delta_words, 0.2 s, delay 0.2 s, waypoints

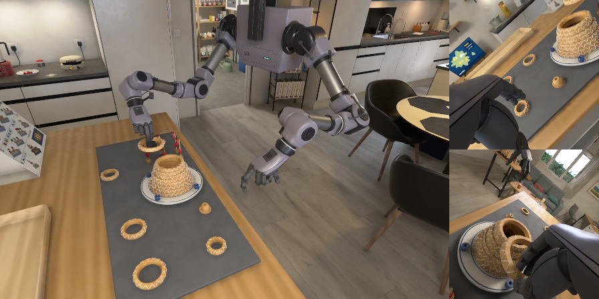R -317 549 981, 2 100 -5, 52 -6 -85, 8, tips 15 35 123, 21 57 125, 5 58 125, -12 42 56, -28 40 51. L 124 548 678, 0 100 0, 96 0 28, 96, tips 15 12 123, 26 -106 124, 5 -106 125, -11 -41 66, -27 -37 59. Base. Camera 1583, 0 53 85, 100 -1 0

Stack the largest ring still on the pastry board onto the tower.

R right 65 down 3 near 65 ccw 13 tipright 1 close 8t501513496i499494497m500494497r500499501l500500501 L near 1 tipaway 0t500500499i500500500m500500500r500500499l500500499 B500500500
